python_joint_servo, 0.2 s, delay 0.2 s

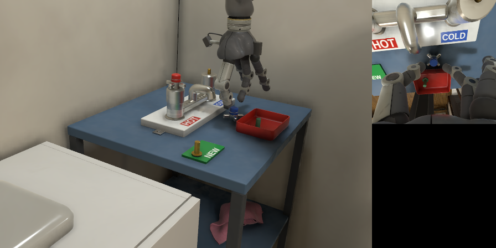R joints -14 38 -23 111 10 42 55, 557 -58 65, -2 -3 -100, 3 -100 3, 41, tips 0 -33 176, 30 116 164, 0 31 178, -30 117 163. Torso joints 789. Base. Camera 51 741 369, 59 -71 -38, -75 -66 4
arm.servo_j([-0.238, 0.659, -0.408, 1.940, 0.169, 0.739, 0.961])
arm.gripper.move(0.041)
arm.move_thumb(0.000, -0.033, 0.176)
arm.move_index(0.030, 0.116, 0.164)
arm.move_middle(0.000, 0.031, 0.178)
arm.move_ring(-0.030, 0.117, 0.163)
torso.move(0.789)
base.move(0.000, 0.000, 0.000)

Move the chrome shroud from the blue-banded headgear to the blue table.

arm.servo_j([-0.296, 0.573, -0.523, 1.829, 0.082, 0.983, 1.106])
arm.gripper.move(0.053)
arm.move_thumb(0.000, -0.039, 0.176)
arm.move_index(0.030, 0.124, 0.157)
arm.move_middle(0.000, 0.037, 0.178)
arm.move_ring(-0.030, 0.124, 0.157)
